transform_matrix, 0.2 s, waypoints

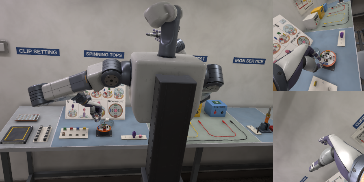R 569 -32 1431, 50 86 11, 86 -51 8, 96, tips 15 -12 123, 21 106 124, 4 106 125, -13 107 122, -28 104 102. L 431 286 899, -17 -20 -96, -63 78 -5, 4, tips 15 -32 125, 16 -58 126, 7 -44 72, -10 -40 64, -21 -39 58. Base. Camera -884 260 1594, 92 -14 -35, -13 -99 8
right matrix: -0.129 0.858 0.498 0.569 -0.058 -0.508 0.860 -0.032 0.990 0.082 0.115 1.431; gripper: 0.096; thumb: 0.015 -0.012 0.123; index: 0.021 0.106 0.124; middle: 0.004 0.106 0.125; ring: -0.013 0.107 0.122; little: -0.028 0.104 0.102
left matrix: -0.758 -0.629 -0.174 0.431 -0.597 0.776 -0.202 0.286 0.262 -0.050 -0.964 0.899; gripper: 0.004; thumb: 0.015 -0.032 0.125; index: 0.016 -0.058 0.126; middle: 0.007 -0.044 0.072; ring: -0.010 -0.040 0.064; little: -0.021 -0.039 0.058
base: 0.000 0.000 0.000

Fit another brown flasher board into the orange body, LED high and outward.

right matrix: -0.128 0.858 0.497 0.570 -0.058 -0.507 0.860 -0.032 0.990 0.082 0.115 1.430
left matrix: -0.930 -0.272 -0.248 0.439 -0.250 0.961 -0.116 0.258 0.270 -0.045 -0.962 0.895; gripper: 0.000; thumb: 0.015 -0.035 0.124; index: 0.016 -0.055 0.125; little: -0.021 -0.039 0.059
